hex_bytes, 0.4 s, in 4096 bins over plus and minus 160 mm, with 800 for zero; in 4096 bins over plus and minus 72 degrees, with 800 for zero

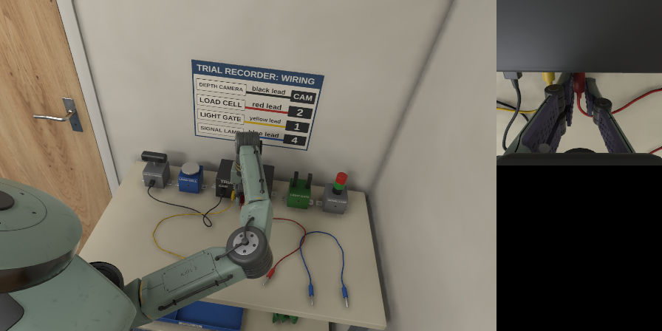R 38 882 819, 0 100 0, 99 0 -13, 12. Base. Camera 933, 4 66 75, 100 -7 0

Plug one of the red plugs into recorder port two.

8757FC800800800800FFF7FC7FE7FF
